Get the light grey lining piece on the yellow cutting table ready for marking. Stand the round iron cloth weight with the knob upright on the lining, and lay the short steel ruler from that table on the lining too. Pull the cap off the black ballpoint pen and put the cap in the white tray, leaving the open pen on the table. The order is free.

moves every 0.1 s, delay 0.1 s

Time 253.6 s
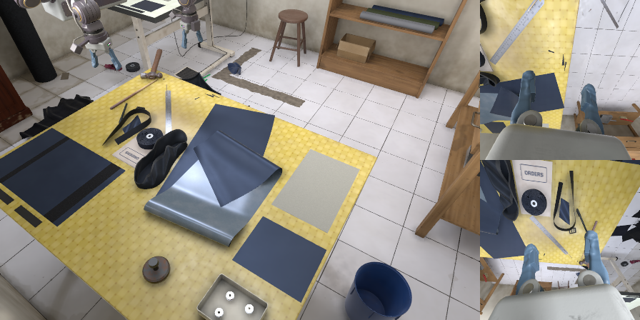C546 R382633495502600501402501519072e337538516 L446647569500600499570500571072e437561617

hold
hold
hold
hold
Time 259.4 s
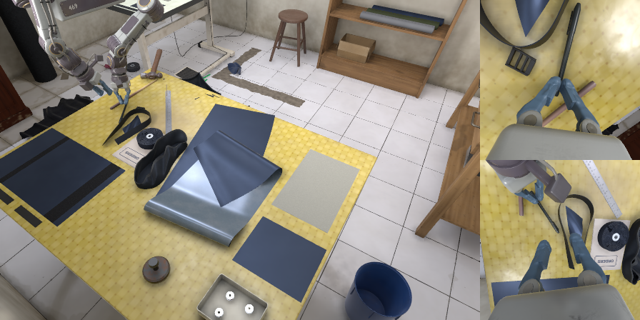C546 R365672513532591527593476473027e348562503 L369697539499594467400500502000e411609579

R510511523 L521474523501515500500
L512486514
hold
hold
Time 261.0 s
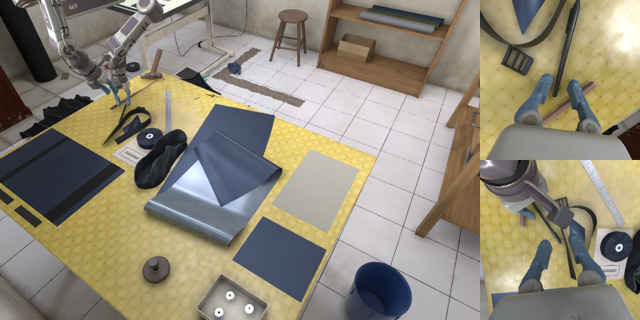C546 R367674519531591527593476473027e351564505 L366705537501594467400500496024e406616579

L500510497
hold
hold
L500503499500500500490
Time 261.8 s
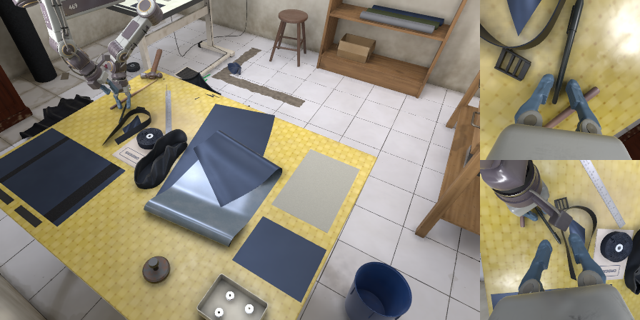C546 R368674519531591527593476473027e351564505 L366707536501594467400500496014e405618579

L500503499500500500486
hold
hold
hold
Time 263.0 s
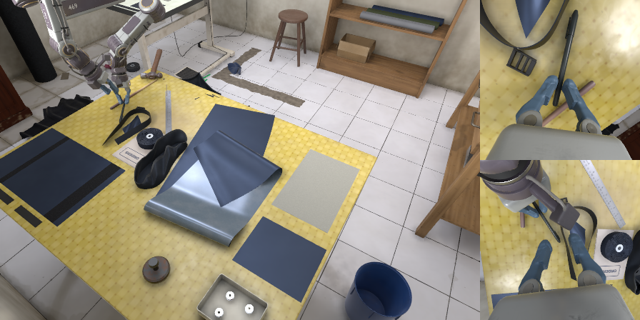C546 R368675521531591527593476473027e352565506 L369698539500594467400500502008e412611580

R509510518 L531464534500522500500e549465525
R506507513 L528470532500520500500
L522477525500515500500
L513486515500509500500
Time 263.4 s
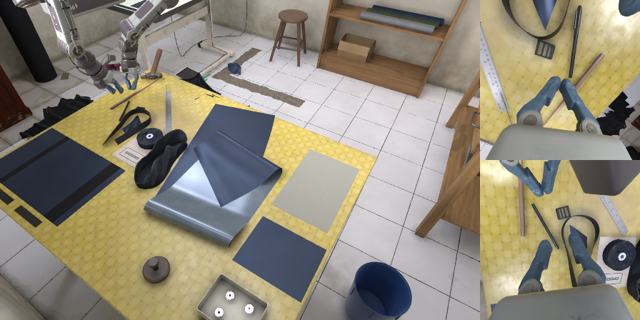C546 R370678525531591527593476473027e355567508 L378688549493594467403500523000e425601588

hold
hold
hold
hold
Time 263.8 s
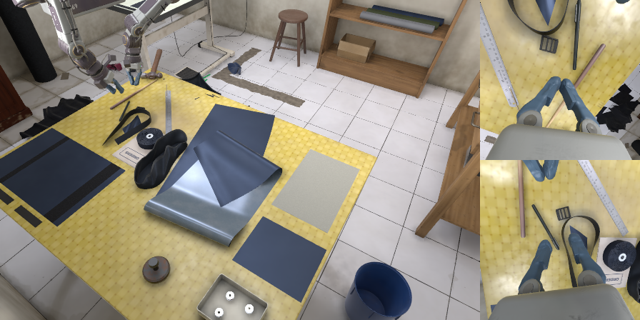C546 R370678526531591527593476473027e355567508 L379686551491594467404500527000e427599590

L495506497500497500524
L489512493500494500500
L480521488501489500500
L475526485501486500500
L473531483501485500500
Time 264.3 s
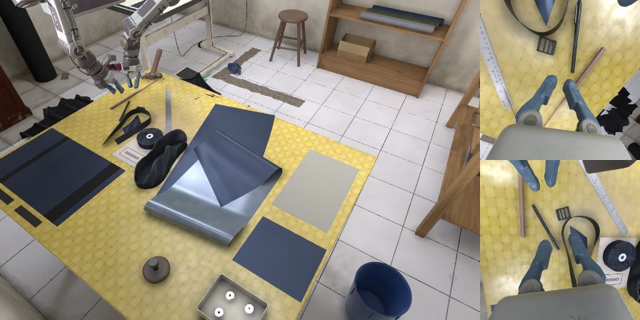C546 R370678526531591527593476473027e355567508 L376690548494594468402500519019e421605585

L475532483500486500500
L482531485500490500500
L490527489
L496521492
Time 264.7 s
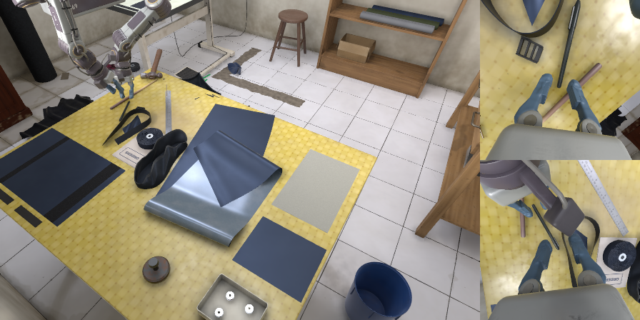C546 R370678525531591527593476474027e355567508 L368702542498595468400500505024e411613581

L499516495
L499513497
L500510497e497508503
L500507498
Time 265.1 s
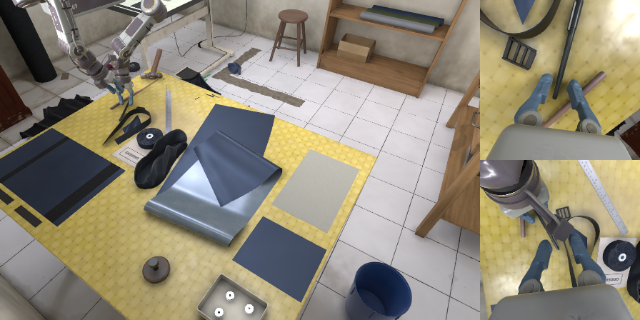C546 R370678526531591527593476473027e355567508 L368706541499595468400500504024e409616581

hold
hold
L501503499500500500490
L501503499500500500490
L501503499500500500490
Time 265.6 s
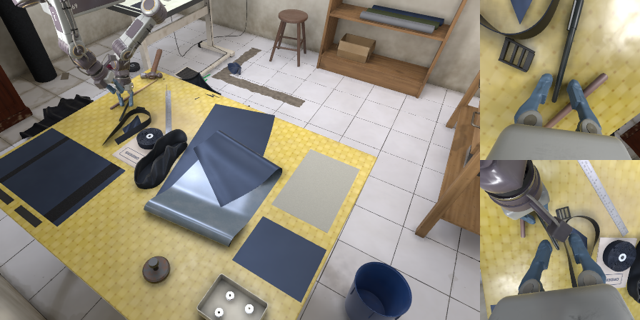C546 R370678526531591527593476473027e355567508 L368707541499595468400500504024e409617581

hold
L500503499500500500478
hold
hold
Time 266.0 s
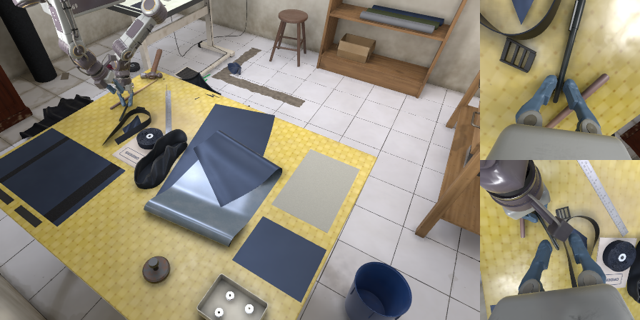C546 R370678526531591527593476473027e355567508 L368707541499595468400500504007e409617581

hold
hold
hold
hold
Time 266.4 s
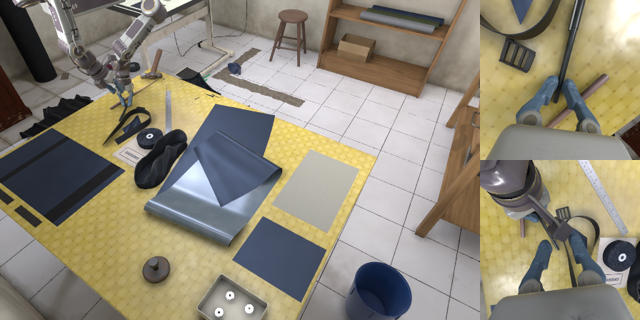C546 R370678526531591527593476473027e355567508 L368707540499595468400500504007e409617581

hold
L500495500
L500488500
L501482500
L502480501
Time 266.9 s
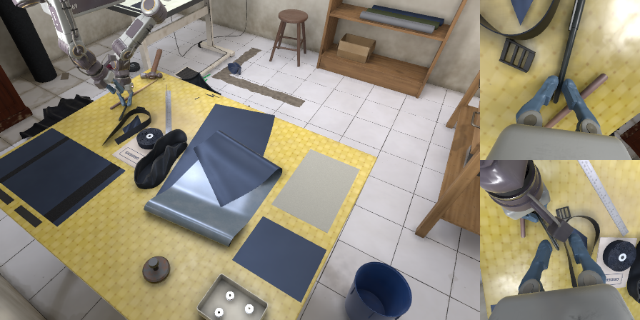C546 R370678526531591527593476473027e355567508 L368705540499595467400500504006e410615581

L504479504500502500500
L508478507500505500500
L515476512500508500500
L520475517500511500500
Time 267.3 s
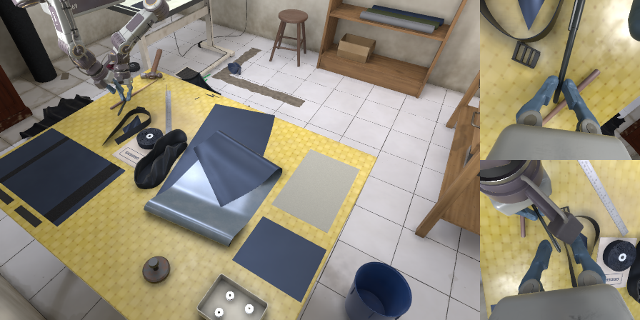C546 R370678525531591527593476473027e355567508 L369698542498595467400500508006e415610582

R500500499 L522474519500513500500e532474516
L523474520500513500500e531475519
L520477517500512500500
R500500500 L516481514500510500500
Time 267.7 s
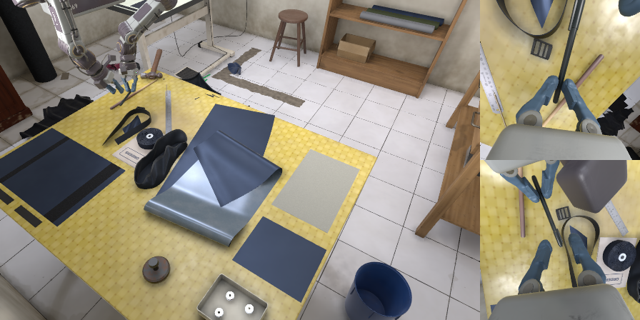C546 R370678525532591527593475473027e355567508 L376690548493594468402500521006e425602587

L510488509
hold
hold
L500500500
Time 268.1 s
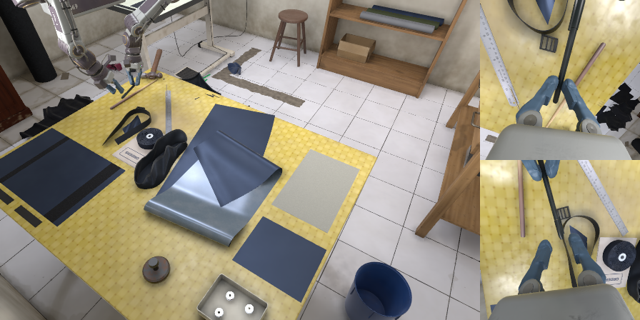C546 R370678525531591527593476473027e355567508 L380686551491594468404500528006e428598590

hold
hold
R503508504
R507516508500499500500
R510522511
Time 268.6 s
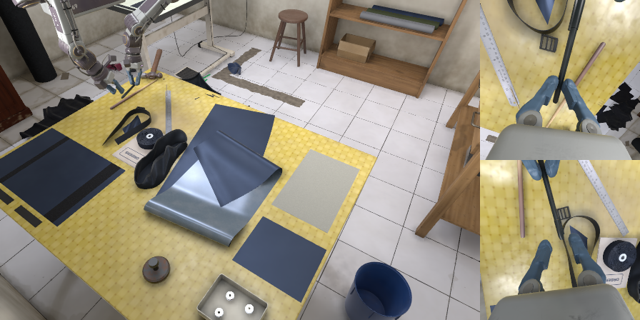C546 R371680526531591527593476474027e356569508 L380686551491594468404500528006e428598590

R510522511500498500500
R507516508
hold
hold
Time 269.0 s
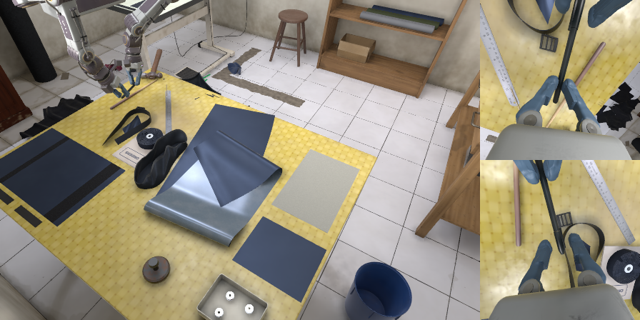C546 R374686529531591527594476475027e359575510 L380686551491594468404500528006e428598590

R500501500500500500473
hold
hold
R500500500
hold
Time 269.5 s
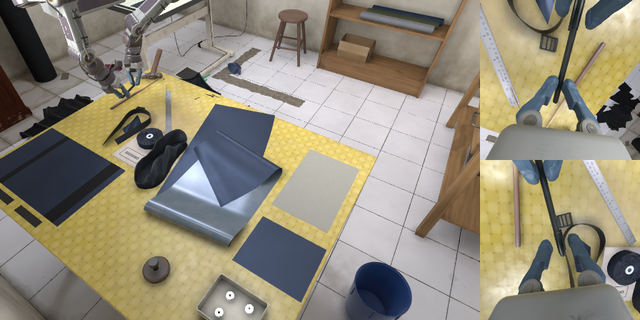C546 R374686529531591527594476475018e359575510 L380686551491594468404500528006e428598590

hold
hold
hold
hold
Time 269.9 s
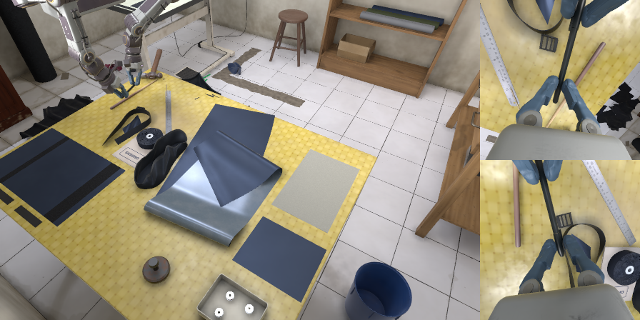C546 R374686529531591527594476475011e359575510 L380686551491594468404500528006e428598590

hold
R500500499
R498500495
R496500489
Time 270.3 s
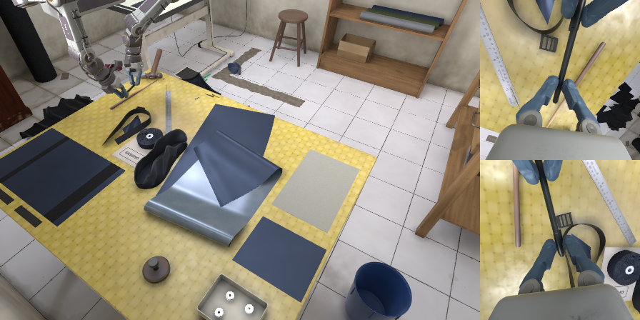C546 R374686529531591528594476475011e359575509 L380686551491594468404500528006e428598590

R494500480
R492500472 L501500502501500500500
R491496467
R490492463 L500500500
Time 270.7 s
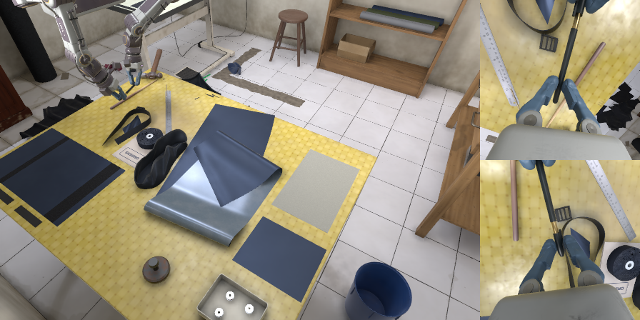C546 R372686523531591528594476475011e356575506 L380686551491594468404500528006e428598590

R489486464
R491482470
R494485481
hold
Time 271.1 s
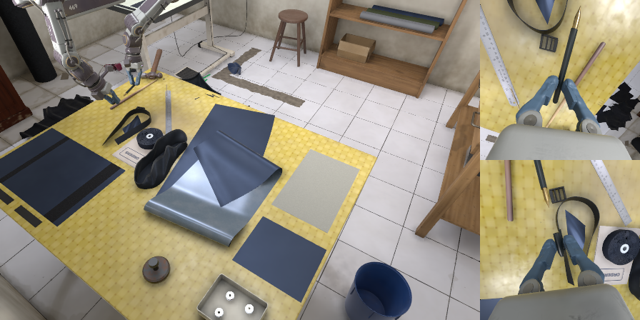C546 R369681512531591527594476475011e351571502 L380686551491594469404500528006e428598590

hold
hold
hold
L494507494500496500500
L486515488500492500500
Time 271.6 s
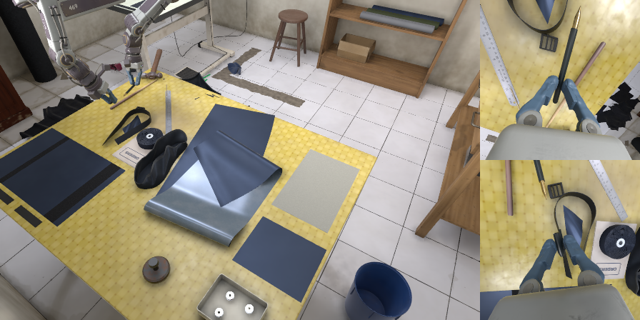C546 R369680511531591527594476475011e350570502 L379686551491595469404500527006e427599589

L477524480500487500500
L471531476500485500500
L473535477500485500500
L477537481500487500500
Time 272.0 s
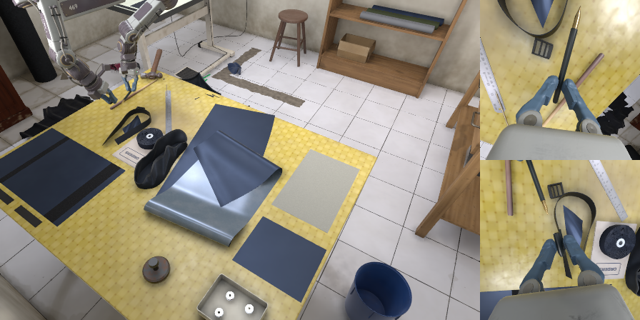C546 R369680511531591527594476475011e351570502 L372695544496595468401500512006e417608582

L485532488499491500500
L492526494e484521500
L497519498e491515503
L500515500e495511503
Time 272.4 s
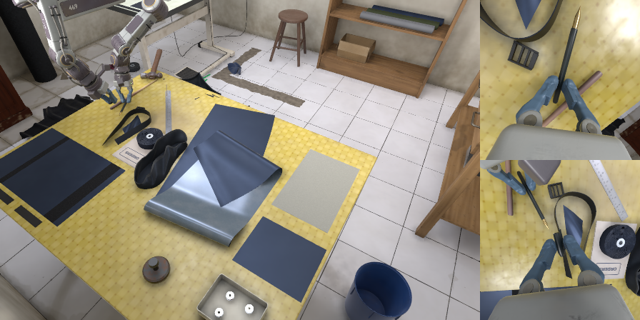C546 R369680511531591527594476475011e351570502 L368704540498594467400500504006e410615581

L500509500500500500500
hold
hold
hold
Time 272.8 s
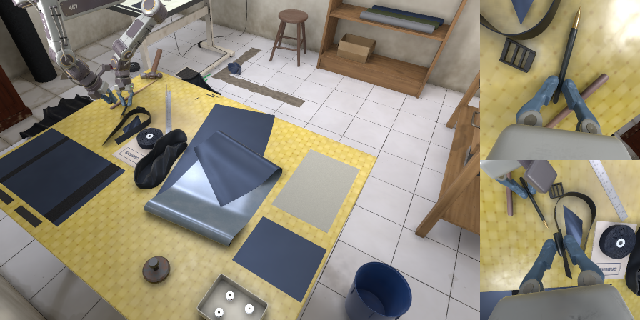C546 R369680511531591527594476475011e351570502 L368707541498594467400500504006e409617581

L500501500500500500517
hold
L500500500
hold
hold
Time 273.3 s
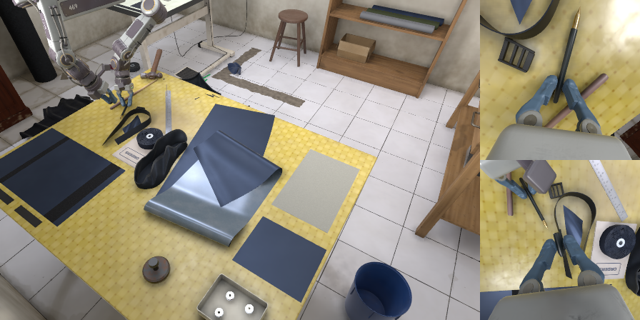C546 R368680511531591527594476475011e351570502 L367707541498594467400500505016e409617581

hold
R500500498500502501500 L503499500
R494501490501512504500 L502489500
R487502481502524509500 L504476502500500500488
